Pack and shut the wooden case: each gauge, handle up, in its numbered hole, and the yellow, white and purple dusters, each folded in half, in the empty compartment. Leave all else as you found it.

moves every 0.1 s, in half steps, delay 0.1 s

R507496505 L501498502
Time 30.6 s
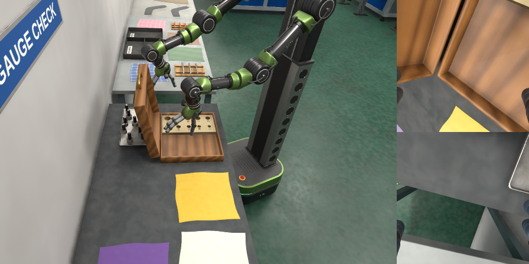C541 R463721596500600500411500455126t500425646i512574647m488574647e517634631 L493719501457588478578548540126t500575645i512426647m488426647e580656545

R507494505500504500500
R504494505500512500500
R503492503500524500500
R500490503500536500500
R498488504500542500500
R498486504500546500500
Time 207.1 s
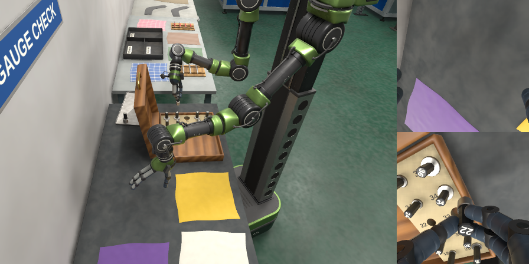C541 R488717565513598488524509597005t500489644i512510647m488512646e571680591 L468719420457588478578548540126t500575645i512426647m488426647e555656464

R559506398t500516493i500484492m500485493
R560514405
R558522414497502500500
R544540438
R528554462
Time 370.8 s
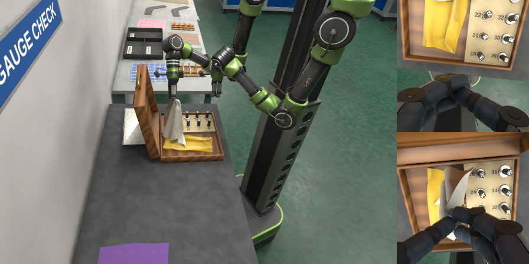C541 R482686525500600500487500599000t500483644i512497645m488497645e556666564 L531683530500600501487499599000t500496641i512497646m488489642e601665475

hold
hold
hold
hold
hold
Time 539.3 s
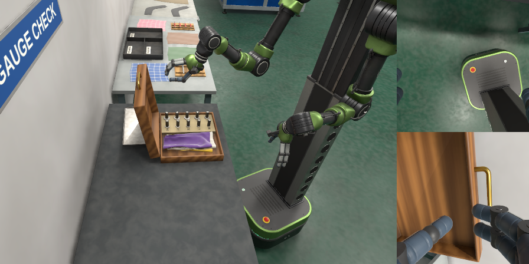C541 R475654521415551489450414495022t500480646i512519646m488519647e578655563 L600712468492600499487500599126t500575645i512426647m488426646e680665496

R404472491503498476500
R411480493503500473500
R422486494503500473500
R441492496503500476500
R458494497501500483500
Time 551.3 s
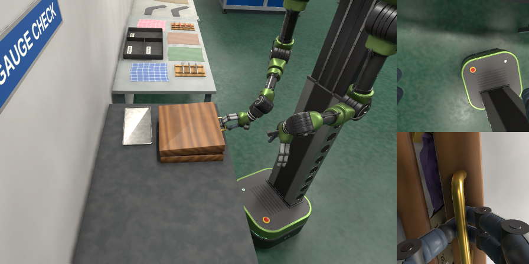C541 R547730530404524488476403498000t500496645i512502645m488502645e625662609 L600712468492600499488500599126t500575645i512426647m488426646e680665496

R503510500
R503510500
R503510500
R503510500
R503508500
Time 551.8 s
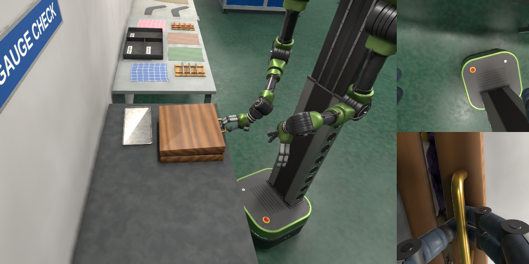C541 R547732530404524488476403498000t500496645i512502645m488502645e625663608 L600712468492600499487500599126t500575645i512426647m488426646e680665496

R503508500
R503510500
R501510502
R501510502
R501510502
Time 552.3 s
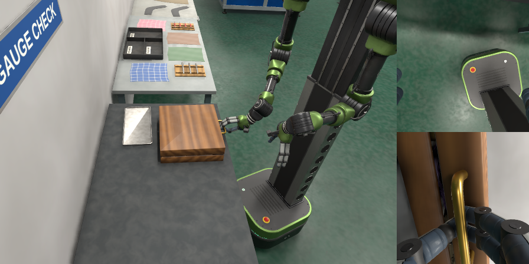C541 R547735530404524488476403498000t500496644i512502645m488502645e624663607 L600712468492600499487500599126t500575645i512426647m488426646e680665496

R503510500
R503510500
R503510500
R503508500
R501506502t500509495m500494497
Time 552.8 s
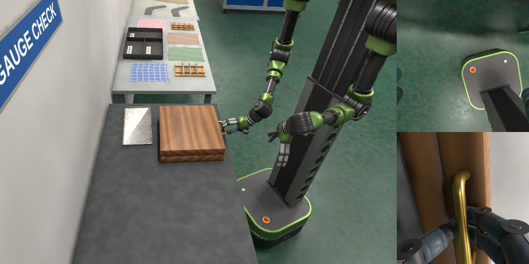C541 R547737530404524488476403498000t500497644i512503645m488502646e624663606 L600712468492600499487500599126t500575645i512426647m488426646e680665496

R501502502
hold
Rt500510495m500492496
Ri500493497
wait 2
R500500500
R500502500
R500504500
R500502500
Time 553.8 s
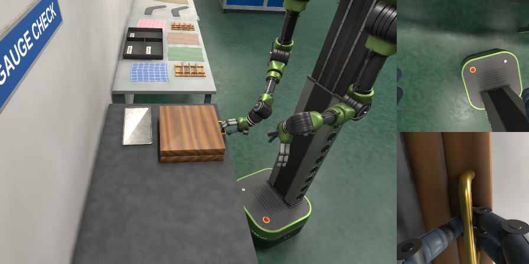C541 R547738530404524488476403498000t500497644i512503645m488502645e624663606 L600712468492600499487500599126t500575645i512426647m488426646e680665496

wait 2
R503496500i500494497m500493497
R504494502t500501498i500501499m500501499
R507492502t500487501i500514501m500513501
R507492502t500482501i500520501m500516500
R507494502t500483502m500514501
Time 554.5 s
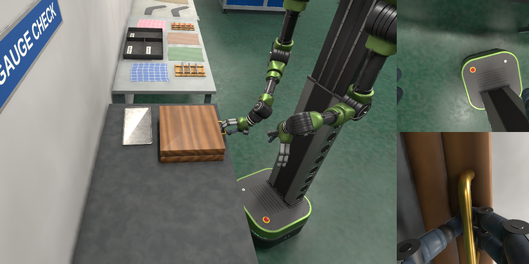C541 R547737530404524488476403498000t500491644i512509645m488508645e624663606 L600712468492600499487500599126t500575645i512426647m488426646e680665496

R508496503t500486501i500513501m500514501
R518496503i500510501
R531496505i500508501
R545492506i500502500
R555488508i500499500
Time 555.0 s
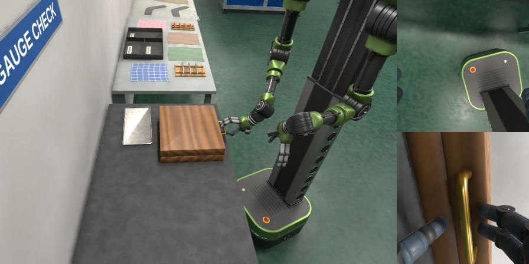C541 R551736531404524488476403498034t500474646i512527647m488524647e623663609 L600712468492600499487500599126t500575645i512426647m488426646e680665496

R558480508
R553476509
R537482505
R518490503
hold
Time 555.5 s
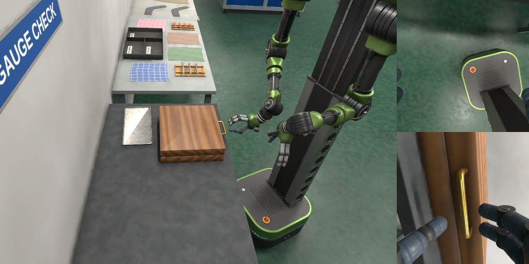C541 R561733532404524487476403498034t500474646i512525646m488525647e619661614 L600712468492600499488500599126t500575645i512426647m488426646e680665496

hold
hold
R503490503500500497500t500492500i500508500m500509500
R507480508501500492500t500483500i500517500m500517500
R511466512501500486500t500476500i500524500m500524500
R513454518503500482500t500473500i500527500m500527500
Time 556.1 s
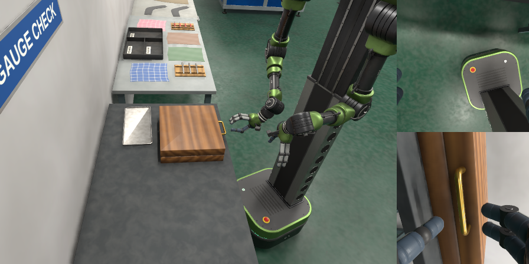C541 R562731533404527488473404498055t500463646i512535647m488535647e619660617 L600712468492600499487500599126t500575645i512426647m488426646e680665496

R514448519503500479500t500473500i500527500m500524500
R516446521504500478500t500475499i500523500m500526499
R516446521504500478500
R513448521504500478500t500491499i500510499m500512499
R513450518503500479500
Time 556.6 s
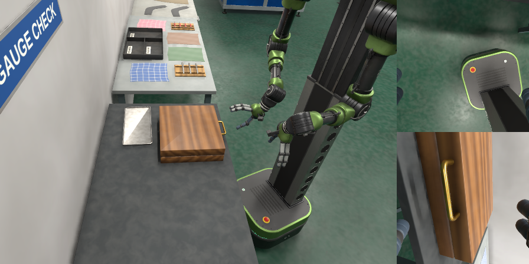C541 R565720537410542488458409495126t500427645i512570647m488572647e623657625 L600712468492600499487500599126t500575645i512426647m488426646e680665496

R512456516503500482500
R509466513501500486500i500501500
R506476510502500490500
R505484506
R503492503
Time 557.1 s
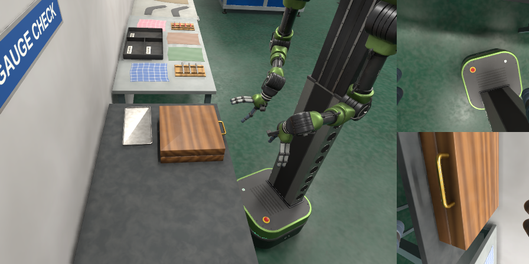C541 R567713540416553489448415493126t500425645i512574646m488574646e627655628 L600712468492600499487500599126t500575645i512426647m488426646e680665496

hold
hold
hold
hold
hold
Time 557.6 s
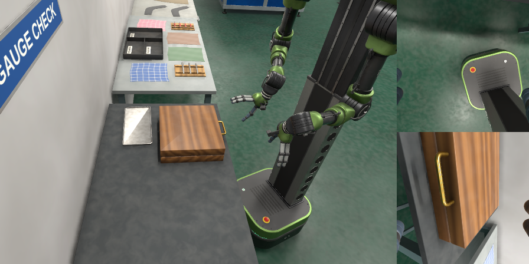C541 R567712540416553489447415493126t500425645i512574646m488574646e627655628 L600712468492600499488500599126t500575645i512426647m488426646e680665496

hold
hold
hold
hold
hold
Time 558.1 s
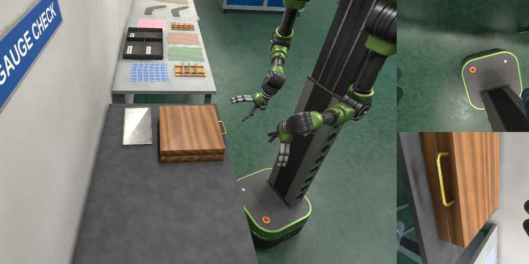C541 R567712540416553489447415493126t500425645i512574646m488574646e627655628 L600712468492600499487500599126t500575645i512426647m488426646e680665496

done
